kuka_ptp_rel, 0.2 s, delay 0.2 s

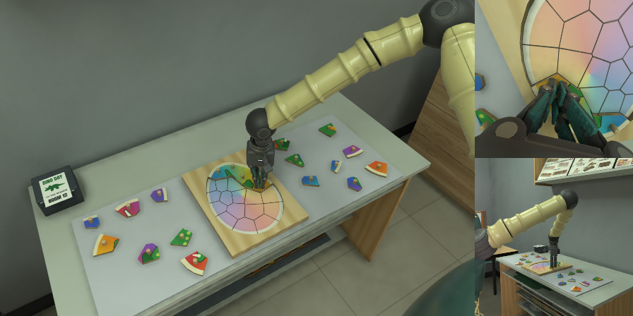R joints 125 35 36 107 -67 -54 -79, 719 -214 47, -1 0 -100, 76 65 -1, 5. Torso joints 520. Camera 215 369 944, 50 -48 -72, -71 -70 -2

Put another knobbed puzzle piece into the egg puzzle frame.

PTP_REL {A1 0.08, A2 0.02, A3 -0.04, A4 0.12, A5 -0.04, A6 0.03, A7 0.08}
GRIP(15.0)
